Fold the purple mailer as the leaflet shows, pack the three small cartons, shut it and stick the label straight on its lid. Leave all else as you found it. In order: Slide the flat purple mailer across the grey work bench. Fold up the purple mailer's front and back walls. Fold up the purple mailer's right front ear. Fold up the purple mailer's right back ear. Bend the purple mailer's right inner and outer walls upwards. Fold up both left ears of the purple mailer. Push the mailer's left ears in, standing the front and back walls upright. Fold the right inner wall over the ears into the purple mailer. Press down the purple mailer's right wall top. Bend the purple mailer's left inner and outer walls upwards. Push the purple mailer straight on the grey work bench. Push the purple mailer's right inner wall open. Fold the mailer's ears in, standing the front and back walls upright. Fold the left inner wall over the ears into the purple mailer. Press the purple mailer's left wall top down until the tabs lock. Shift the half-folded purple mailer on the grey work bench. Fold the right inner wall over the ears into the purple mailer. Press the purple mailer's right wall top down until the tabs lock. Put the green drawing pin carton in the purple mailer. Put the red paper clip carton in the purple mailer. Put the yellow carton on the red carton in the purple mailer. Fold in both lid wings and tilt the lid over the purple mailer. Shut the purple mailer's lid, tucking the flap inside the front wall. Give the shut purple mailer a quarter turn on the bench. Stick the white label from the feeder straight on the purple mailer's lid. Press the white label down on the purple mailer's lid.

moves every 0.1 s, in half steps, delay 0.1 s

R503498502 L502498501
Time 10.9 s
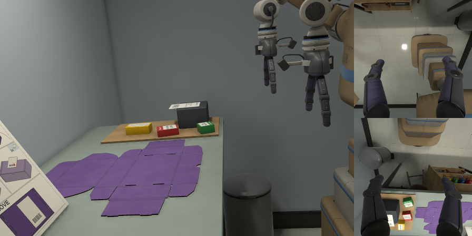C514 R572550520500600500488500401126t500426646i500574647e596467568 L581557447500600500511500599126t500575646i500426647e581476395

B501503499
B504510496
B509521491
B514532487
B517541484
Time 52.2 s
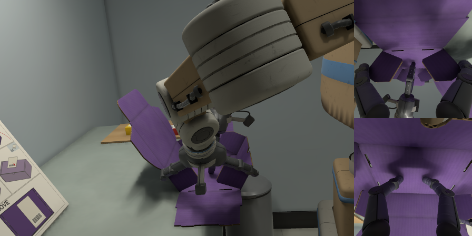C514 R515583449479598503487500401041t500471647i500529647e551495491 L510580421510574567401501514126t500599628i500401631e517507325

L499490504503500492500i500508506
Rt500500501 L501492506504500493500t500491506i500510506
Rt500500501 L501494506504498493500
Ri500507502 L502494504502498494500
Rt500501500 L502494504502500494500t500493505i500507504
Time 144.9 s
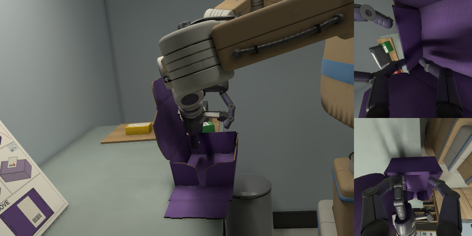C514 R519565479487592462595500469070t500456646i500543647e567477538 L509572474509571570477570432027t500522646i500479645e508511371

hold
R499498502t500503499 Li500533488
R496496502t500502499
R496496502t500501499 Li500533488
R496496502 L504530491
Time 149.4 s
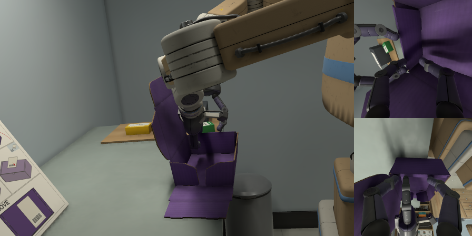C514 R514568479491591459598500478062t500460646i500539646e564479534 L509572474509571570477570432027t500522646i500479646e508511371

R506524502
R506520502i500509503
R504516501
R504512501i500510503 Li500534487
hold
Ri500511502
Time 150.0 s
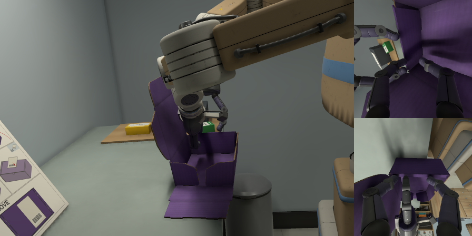C514 R515567479492591459598499478064t500458646i500539647e564479534 L509572474509571570477570432027t500522646i500479646e508511371

Rt500499500
hold
R506510499t500501500
R506496502i500512501
R508482505
R515470517i500503500
R524466530502504501500t500509499i500480497
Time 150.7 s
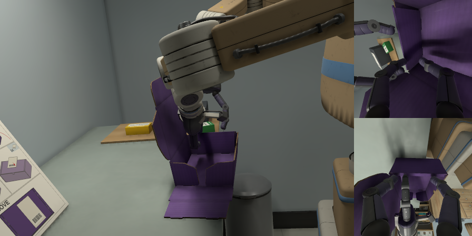C514 R515565480492591460597499478074t500458646i500549648e565478535 L509572474509571570477570432027t500522646i500478647e508511371

R525472531501520498500t500520496i500461491
R525484524503538495500t500504500i500502499
R522492510504552493500t500509501i500503501
R517496499505558492500t500507502i500500503
R513498494505564489500i500488500e497488491
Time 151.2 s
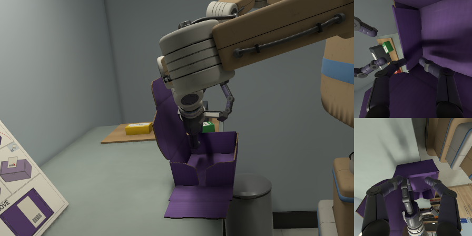C514 R521561486484593466587498451048t500470646i500535647e572474542 L509572474509571570477570432027t500522646i500478647e508511371

R513498492505564489500t500505500i500487499e489488481
R511500490505562492500t500513496i500482494e483490475
R508500488505560492500t500501500i500497500
R503500488505556492500t500498501
R500502486504552493500t500494502
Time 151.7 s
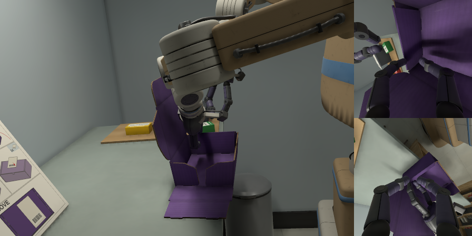C514 R523561484477596482548495412017t500483645i500517645e569472538 L509572474509571570477570432027t500522646i500478647e508511371

R498504484504550493500
R498504482504550493500i500501500
R494504480504550493500
R493504481504548493500
R494502484504542493500
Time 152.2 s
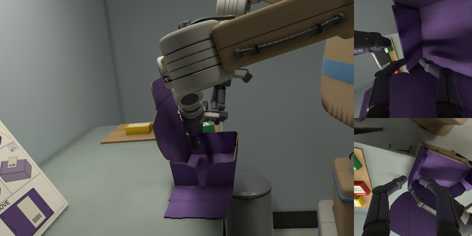C514 R522562480478597496505497400026t500479646i500521647e562471527 L509572474509571570477570432027t500522646i500478647e508511371

R496502488503536495500
R497502491502526497500 Li500535486
R500502493502518497500e492498476
R501500496501510498500
hold
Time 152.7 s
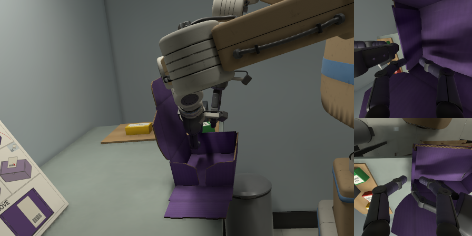C514 R521563478482598504479500402026t500479646i500521647e558472517 L509572474509571570477570432027t500522646i500478647e508511371

R502498501500502500500
hold
hold
R500522500
R500546500 Li500535485
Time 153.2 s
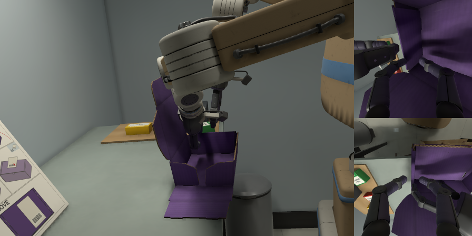C514 R521563478482598504478500403026t500479646i500521647e558472516 L509572474509571570477570432027t500522646i500478647e508511371

R500558500
R502556501501498503500t500505500i500495500
R502550501
R502542501t500505500i500495500
R500532500t500503499i500496499
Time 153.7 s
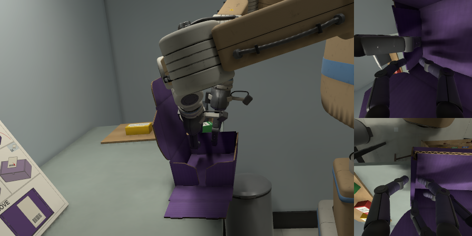C514 R521578478481598504478500402018t500483646i500517647e555481516 L509572474509571570477570432027t500522646i500478647e508511371

R502524501500500500500t500507497i500490496
R502514501t500501500i500499500
Rt500499501
Rt500497502i500503502
Rt500504501i500502501
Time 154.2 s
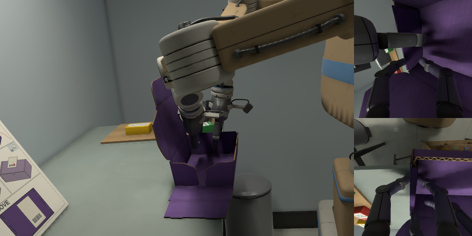C514 R520582478482598504478500402012t500485646i500514646e554485515 L509572474509571570477570432027t500522646i500478646e508511371

Rt500505500
Rt500506500
Rt500502499i500498499
Rt500505497i500492497
Rt500509495i500485494
Rt500514493i500480491
hold
Rt500514494
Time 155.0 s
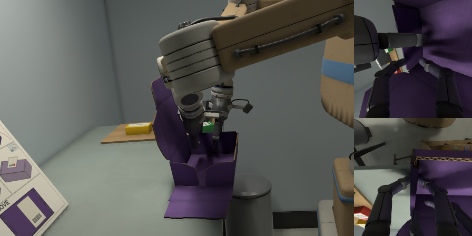C514 R520582478482598504478500402005t500490646i500512646e554485515 L509572474509571570477570432027t500522646i500478646e508511371

hold
hold
Rt500520489i500473485
Rt500524486i500468481
Rt500524486i500468481
Rt500524486 Li500534486
hold
hold
Rt500529482i500462474
Rt500530480i500460472
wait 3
R501498498503500499500 Li500534487
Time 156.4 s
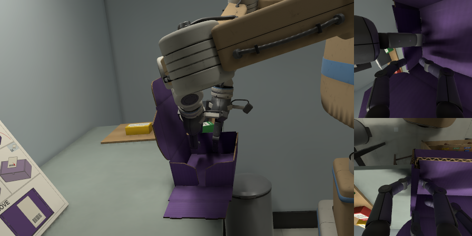C514 R520583478482598504478500402002t500491645i500510645e554485515 L509572474509571570477570432027t500522646i500479646e508511371

R502498497508500498500
R502498497511500498500
R502498497511500498500
R502500497511500498500 Li500534487
R501500498511500498500
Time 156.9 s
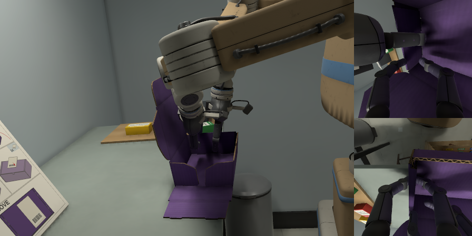C514 R520583478483598511478507403002t500491645i500510645e553485510 L509572473509571570477570432027t500522646i500479646e508511371

R501500498508500498500
R503500499
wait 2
Rt500526485i500467480
Rt500520489i500474486
Rt500516492i500480491
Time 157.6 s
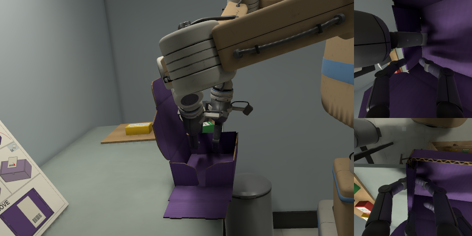C514 R520583478484597516478512403002t500491645i500510645e552485506 L509572473509571570477570432027t500522646i500479647e508511371

Rt500514493i500483493
Rt500512494i500486494
Rt500511495i500488496
Rt500510495i500490496 Li500534486
Rt500510496i500491497
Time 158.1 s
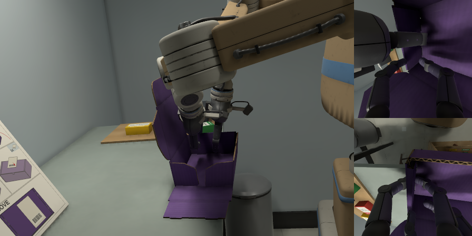C514 R520583477484597516478512403004t500490646i500510645e552485506 L509572473509571570477570432027t500522646i500478647e508511371

Ri500492497
Rt500505498i500496499
R502500501t500501500i500499500
Rt500498500i500502500
R502498501t500496500i500504500
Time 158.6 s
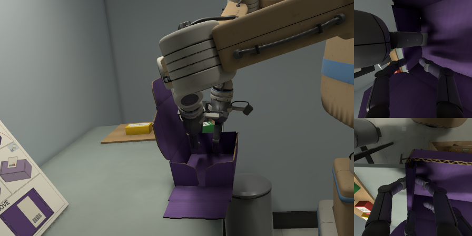C514 R520583477484597516478512403006t500488646i500511645e552485506 L509572473509571570477570432027t500522646i500478647e508511371

Rt500491499i500509500
R502496501t500490500i500511501
Rt500493500i500507501
R502496501t500498500i500503501
R502496501
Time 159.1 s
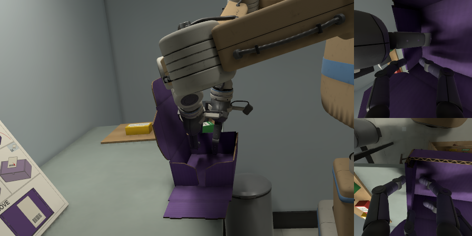C514 R520582477484597516478512403026t500478646i500521646e552485506 L509572473509571570477570432027t500522646i500478647e508511371

hold
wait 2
L503524495
L503520495
L504516498
L504512498e499488516
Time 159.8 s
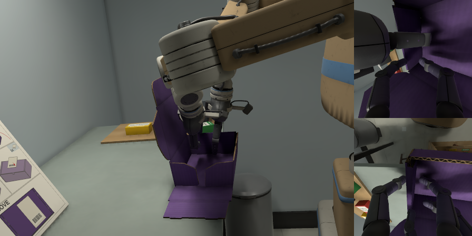C514 R520582477484597516478512403026t500479646i500521646e552485506 L509572474510571570477570432026t500522646i500480646e508510371

Re501492496 L502506497
L502502494
L501496491i500526487
L502490489i500520490
L503482488i500514492
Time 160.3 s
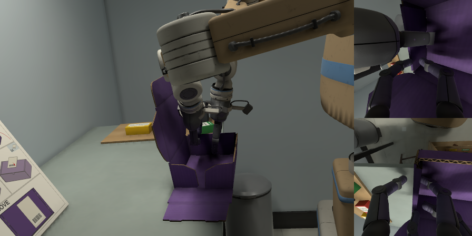C514 R520582477484597516478512403027t500479646i500522647e552484505 L509570474509573568477568431012t500522646i500494643e508507372

R503498502 L504476486i500506496
L505474489i500488505
L503480492i500477510
L502488497i500476509
hold
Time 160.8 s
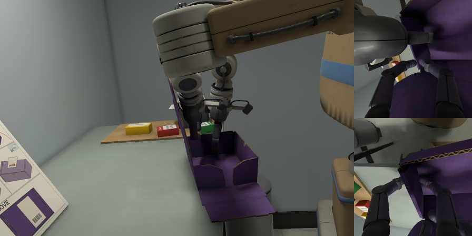C514 R520582477484597516478512403026t500479646i500521647e552484505 L509566471509574567477567429009t500522646i500496641e507504370

Li500491502
L503498499i500496501
hold
hold
R503490499 L508488481500484500500t500495500i500504500
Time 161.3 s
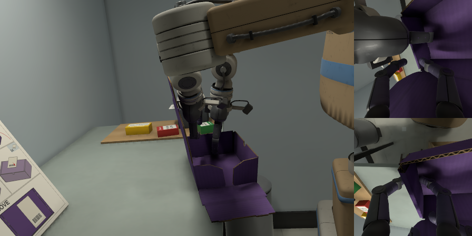C514 R520582477484597516478512403026t500479646i500521647e552484505 L509565471509574567477567429026t500522646i500479646e507504370

R502480497 L515480462497470501500
R503474495 L517476452496462502500t500495500i500504500
R503474495500498500500 L517476452496462502500t500496500i500504500
R501470498497492498500 L517476444493462503500t500492497i500511496
R497464498493486496500 L515478436488466504500t500498500i500503500
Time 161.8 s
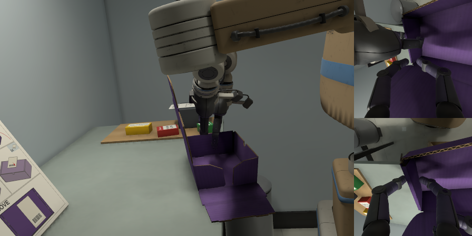C514 R520577476484597516480512403026t500479646i500521647e553481505 L512561460490575565496565424015t500515646i500484646e506502363

R494458498490478493500 L512482431482476505500t500492497i500512496e495450497
R489452498486472493500t500505500i500495500 L506488428480486506500t500503501i500496502e499446494
R489452488480470494500 L503494433472494506500t500503501i500497502
R490454472476472496500t500505500i500495500 L502500439467496507500e504438527
R496464452474482500500t500501500i500498500 L494508458462496506500i500497501e509430551
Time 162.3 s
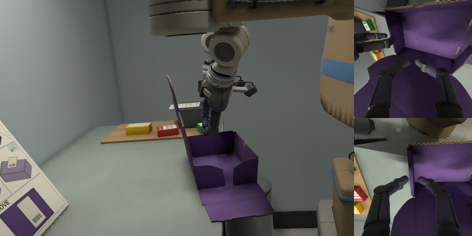C514 R518566474487599500502500400018t500483646i500518647e556474512 L513558442476584549506552414009t500514645i500488646e506491361

R501476436473492504500t500508497i500488495 L489518473461494505500e516430570
R505510434475498505500t500501500i500499500 L486542488463496505500e519456581
R506544444480500506500t500508497i500488495 L486564496471498505500e515496576
R503564466486502503500t500497501i500504502 L489568502483498503500
R502564487t500505499i500493498 L494560506
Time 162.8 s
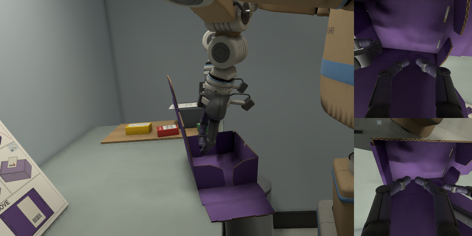C514 R517568459485597479508480402004t500489644i500509644e555478515 L509569437471593522507525404012t500515646i500486647e509479378

R502554497t500496502i500506503 L498546506
R504538501 L501532503
R504522501 L502516501500500500500
R502510501 L503506502
R502502501
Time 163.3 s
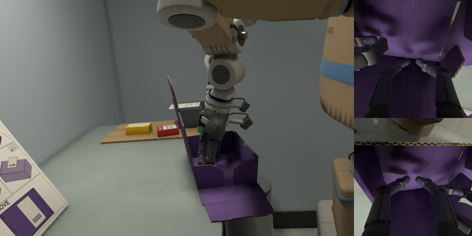C514 R517580458485596478507479403011t500486646i500514646e554488515 L508579438471593521507524403012t500515646i500486647e509487382

L503500499
hold
hold
R504512498 L494502498
R504526498502500501500 L487506498500502500500
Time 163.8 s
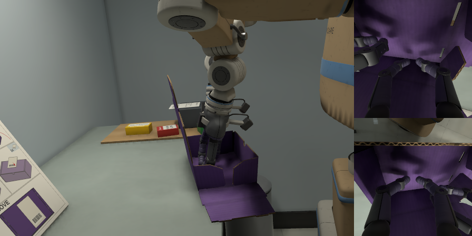C514 R517580458484596478507479403012t500486646i500514647e554488515 L508579438471593521507524403012t500515646i500486647e509488382

R502522497 L478504500500510500500
L476500504500518500500
L472498510500526500500
Rt500497502 L477494514502530501500t500507500i500494500
Rt500496502 L496476509504522501500t500521500i500482500e498482482
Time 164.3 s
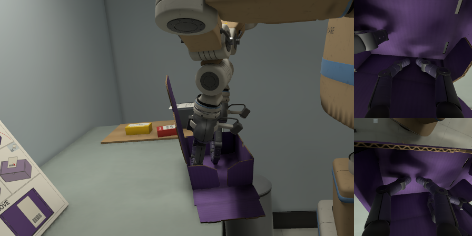C514 R517583458484596479507480402009t500488644i500514647e553490514 L502580440475594525494524403013t500515646i500486647e508489377

Rt500495503 L518452502507510497500t500530499i500477500
Rt500494503 L530424498514504493500i500481500
R506504499t500493503 L530408491522504488500t500508500
L526414471528506483500t500498501
Rt500492503 L522434448530508479500t500495501
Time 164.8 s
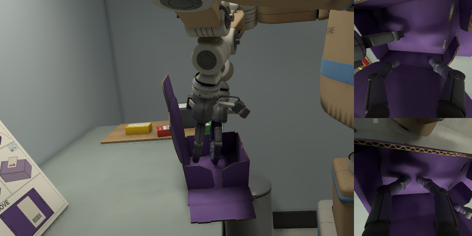C514 R517583458484596479507480402009t500489645i500514647e553490514 L507564439482591538487536408063t500543646i500463647e507481367

Rt500492503 L519460424530510476500
Rt500491503 L517478411529512478500
L519488398529512478500
Rt500491504 L519496393525510480500e580538352
Rt500490504 L518508395517508485500
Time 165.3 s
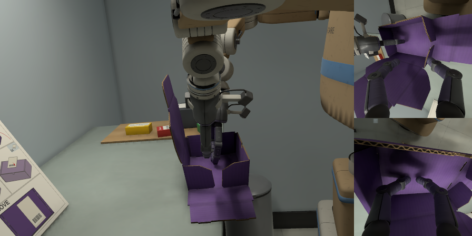C514 R517583457484596479507480402010t500487645i500514647e553490514 L512557418502579561488561421060t500539646i500462647e516487326

L520518396512506489500
L522532397
Rt500490503 L523538405
L523548429
L522552455
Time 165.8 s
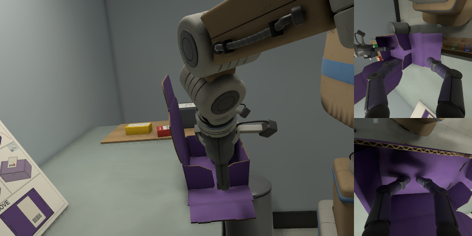C514 R517583457484596479507480402011t500486646i500514647e553490514 L518565391509574567490567427060t500539646i500462647e540495300

Rt500490503 L516544475
Rt500489503 L511530483
Rt500489504 L508516491
L505506496
Rt500489504 L503500499
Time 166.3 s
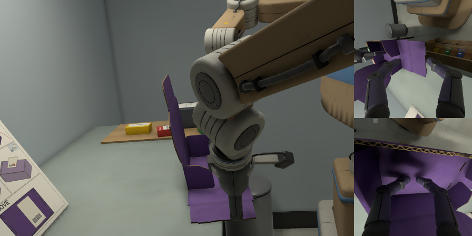C514 R517583457484596479507480402011t500486645i500514647e553490514 L520573387509574566490567426060t500539646i500462647e543497299

Rt500488504
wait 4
L502498504
hold
hold
hold
L527506506500496500500
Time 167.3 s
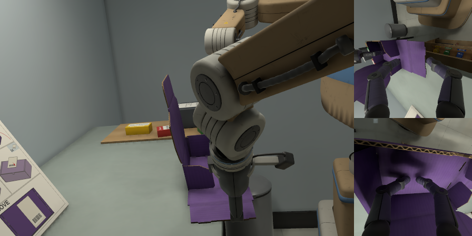C514 R517583457484596479507480402011t500486646i500514647e553490514 L520573387509574566490567426060t500539646i500462647e542497299

L551516509500490500500
L565522514502488501500
Rt500488503 L559522519502490501500
L542518527500492500500
L524514537
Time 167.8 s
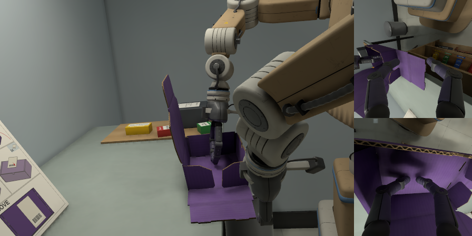C514 R517583457484596479507480402011t500486646i500514647e553490514 L532578390504574567495567426060t500539646i500462647e546499297

L501508534
Rt500489504 L486504525500502500500
L473498511500508500500
L467496503500512500500e477490514
L462496497501516503500
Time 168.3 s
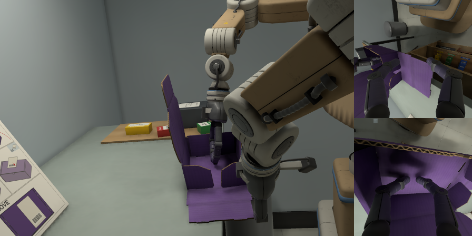C514 R517583457484596479507480402012t500485646i500514647e553490514 L529580396506574567494567426060t500539646i500462647e538501302

Rt500490503 L466498494501516503500
L485498490500510500500
Rt500491503 L503498488
L512498489
Rt500492503
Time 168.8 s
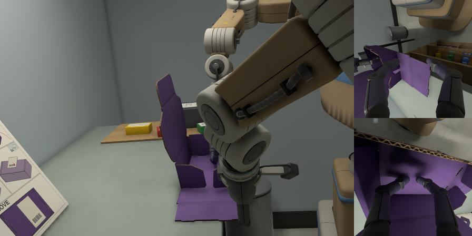C514 R517583457483596479507480402012t500485646i500514647e553490514 L525580394511574566488567427060t500539646i500462647e536499304

hold
hold
Rt500493503 L493508488
L483516479499498502500
L474518485
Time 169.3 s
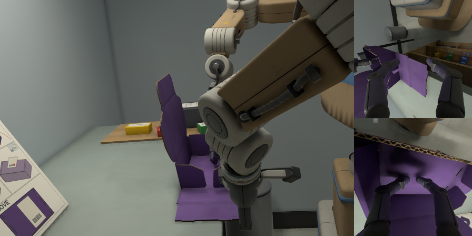C514 R517583457483596479507480402012t500485646i500514647e553490514 L524582392511574566488567427060t500539646i500462647e537499303

Rt500493503 L470514502t500495500i500505500
L479508525t500491498i500513498
L492498538t500496500i500504500
L499468531t500495500i500505500
Rt500493503 L500438519t500499500
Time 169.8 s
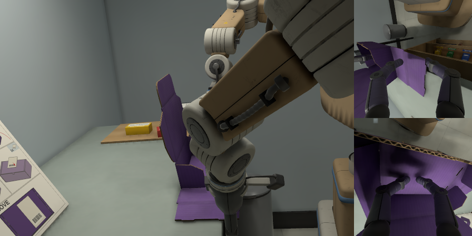C514 R517583458483596479507480402012t500486646i500514647e553490514 L519584395511574566488567427046t500533646i500470646e532501306

Rt500493503 L500420519t500487497i500518495
L501420527t500476492i500534487
L503426540498500499500t500473490i500538482e480470516
L505430551t500507503i500488504e470468528
Rt500494502 L506438561t500518506i500474510
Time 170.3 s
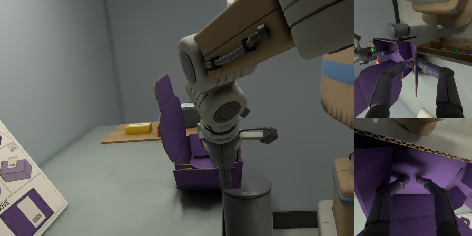C514 R517583457483596479507480402012t500486646i500514647e553490514 L518566402510575565488566426000t500513640i500498636e531495307

L506448568t500520506i500468510
L510460576t500512503i500486504
L511472579t500506501i500497500
L510484580t500502500
Rt500495502 L509492570t500498500
